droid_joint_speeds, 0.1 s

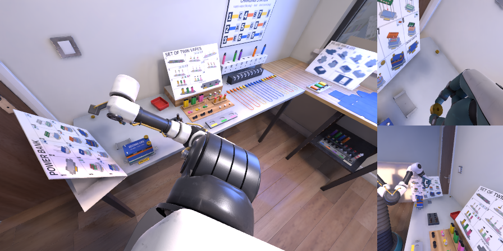R joints 16 41 127 28 -100 35, 451 -368 205, 1 0 -100, 96 -28 1, 7, tips 15 31 124, 16 62 125, 6 45 62, -10 43 56, -22 42 51. Torso joints 348. Base. Head -69 47. Camera 37 -79 647, 22 -63 -74, -93 -36 3

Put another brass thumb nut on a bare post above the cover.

[-0.28, -0.93, 0.01, -1.09, -0.03, -0.31, 1.00, 0.000, 0.000, 0.000, 0.000, 0.000, 0.000, 0.000, 0.000, 0.000, 0.000, 0.000, 0.000, 0.000, 0.000, 0.000, 0.000, 0.000, 0.000, 0.00, 0.00, 0.00]
